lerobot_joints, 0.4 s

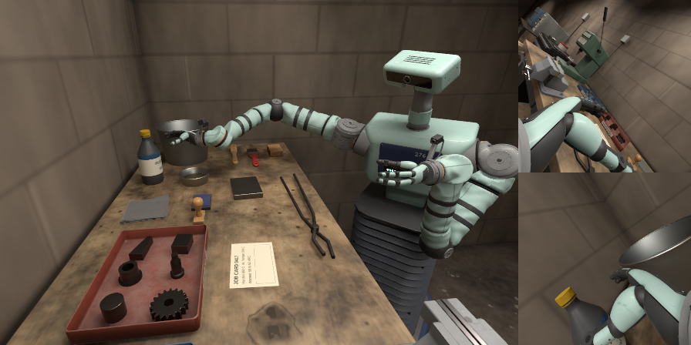R joints 93 103 -95 81 34 -67 -152, 573 -741 158, 89 -43 -13, -43 -90 0, 81, tips 13 -24 95, 18 104 94, 3 107 93. L joints 42 -12 -12 144 36 -98 117, 460 -6 189, 33 -94 3, -95 -33 3, 81, tips 13 10 103, 20 -89 104, 6 -89 105. Torso joints 147. Camera 1140 152 455, -72 -57 -40, -62 78 -1
{"right_j1.pos": 92.8, "right_j2.pos": 103.4, "right_j3.pos": -95.0, "right_j4.pos": 80.9, "right_j5.pos": 33.9, "right_j6.pos": -66.7, "right_j7.pos": -151.6, "right_grip.pos": 100, "right_thumb_x.pos": 13.1, "right_thumb_y.pos": -23.6, "right_thumb_z.pos": 95.0, "right_index_x.pos": 17.7, "right_index_y.pos": 103.7, "right_index_z.pos": 94.1, "right_middle_x.pos": 3.3, "right_middle_y.pos": 106.7, "right_middle_z.pos": 93.2, "left_j1.pos": 42.3, "left_j2.pos": -12.4, "left_j3.pos": -11.6, "left_j4.pos": 144.2, "left_j5.pos": 35.9, "left_j6.pos": -97.8, "left_j7.pos": 116.6, "left_grip.pos": 100, "left_thumb_x.pos": 12.7, "left_thumb_y.pos": 10.3, "left_thumb_z.pos": 103.3, "left_index_x.pos": 19.8, "left_index_y.pos": -88.9, "left_index_z.pos": 104.3, "left_middle_x.pos": 5.5, "left_middle_y.pos": -89.4, "left_middle_z.pos": 105.3, "t1.pos": 146.9}

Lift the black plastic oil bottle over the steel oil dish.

{"right_j1.pos": 92.4, "right_j2.pos": 91.8, "right_j3.pos": -103.6, "right_j4.pos": 65.1, "right_j5.pos": 31.4, "right_j6.pos": -58.9, "right_j7.pos": -145.7, "right_grip.pos": 100, "right_thumb_x.pos": 13.1, "right_thumb_y.pos": -27.7, "right_thumb_z.pos": 91.9, "right_index_x.pos": 17.6, "right_index_y.pos": 105.8, "right_index_z.pos": 92.5, "right_middle_x.pos": 3.3, "right_middle_y.pos": 106.6, "right_middle_z.pos": 93.8, "left_j1.pos": 42.5, "left_j2.pos": -12.4, "left_j3.pos": -11.6, "left_j4.pos": 144.3, "left_j5.pos": 35.9, "left_j6.pos": -98.0, "left_j7.pos": 116.6, "left_grip.pos": 100, "left_thumb_x.pos": 12.7, "left_thumb_y.pos": 10.2, "left_thumb_z.pos": 103.3, "left_index_x.pos": 19.8, "left_index_y.pos": -89.0, "left_index_z.pos": 104.3, "left_middle_x.pos": 5.6, "left_middle_y.pos": -89.5, "left_middle_z.pos": 105.3, "t1.pos": 146.5}
